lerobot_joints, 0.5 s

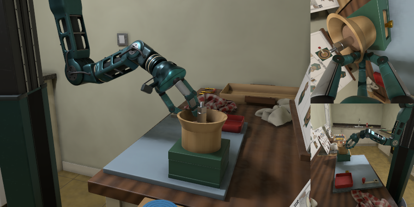R joints 29 3 110 -32 -48 -119, 495 -268 161, 58 -25 -77, -18 89 -43, 3, tips 0 -14 153, 7 4 152, -7 4 152. Torso joints 825. Base. Camera 411 -966 380, -3 96 -27, 100 2 -2
{"j1.pos": 28.8, "j2.pos": 2.6, "j3.pos": 110.1, "j4.pos": -32.4, "j5.pos": -47.9, "j6.pos": -118.7, "grip.pos": 2, "thumb_x.pos": 0.0, "thumb_y.pos": -13.9, "thumb_z.pos": 153.0, "index_x.pos": 6.6, "index_y.pos": 3.8, "index_z.pos": 151.7, "middle_x.pos": -7.0, "middle_y.pos": 4.0, "middle_z.pos": 151.9, "t1.pos": 825.1, "forward.pos": 0.0, "left.pos": 0.0, "turn_left.pos": 0.0}

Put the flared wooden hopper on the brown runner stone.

{"j1.pos": 28.7, "j2.pos": 2.6, "j3.pos": 110.1, "j4.pos": -32.5, "j5.pos": -47.9, "j6.pos": -118.7, "grip.pos": 18, "thumb_x.pos": 0.0, "thumb_y.pos": -23.0, "thumb_z.pos": 152.4, "index_x.pos": 18.6, "index_y.pos": 10.4, "index_z.pos": 152.0, "middle_x.pos": -17.9, "middle_y.pos": 10.2, "middle_z.pos": 152.0, "t1.pos": 825.0, "forward.pos": 0.1, "left.pos": 0.0, "turn_left.pos": 0.0}
